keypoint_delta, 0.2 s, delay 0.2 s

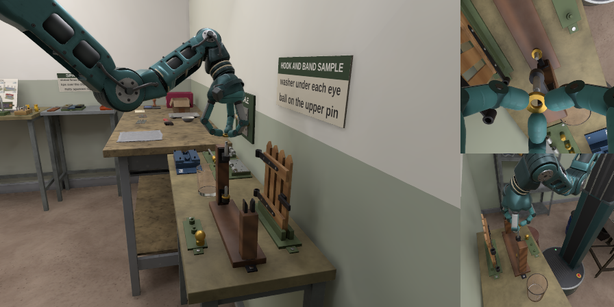R -10 191 794, -1 100 0, -74 0 68, 18, tips 0 -18 137, 15 8 136, -14 8 136. Camera 1277, 0 29 96, 100 -1 0

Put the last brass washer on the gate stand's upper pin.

R499514500491500509514500492t500503498i497497497m503496497
